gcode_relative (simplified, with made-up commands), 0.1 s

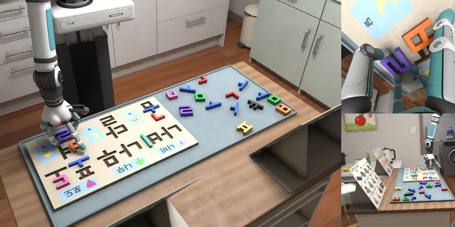R 465 -201 836, 0 0 -100, 12 -99 0, 54, tips 0 -35 146, 104 -34 137, 21 28 146, -21 28 146, -104 -34 137. Base. Camera 1432 -268 1698, -68 35 -65, 45 89 1

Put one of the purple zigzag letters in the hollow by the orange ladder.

G91 G1 X0.4 Y0.3 Z-1.2 A0.0 B0.0 C0.0 S51.3
